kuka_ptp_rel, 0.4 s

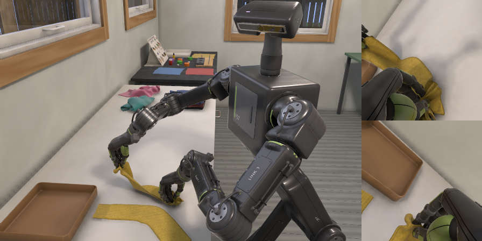R joints 53 41 -63 112 25 -96 76, 504 -201 915, 2 -7 -100, 94 -35 4, 0, tips 15 39 125, 22 52 126, 3 47 125, -13 46 122, -28 49 109. L joints 49 20 -90 116 23 -67 43, 321 -73 817, 4 3 -100, -57 82 0, 0, tips 21 -51 121, 21 -67 124, 5 -51 126, -13 -55 121, -28 -57 109. Torso joints 449. Base. Camera 542 897 1534, -23 -90 -38, -97 25 0

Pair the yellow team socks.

L: PTP_REL {A1 0.88, A2 0.77, A3 0.81, A4 1.97, A5 1.29, A6 -1.36, A7 -0.11}
L: SET_middle({middle_x 0.6, middle_y 1.0, middle_z 0.5})
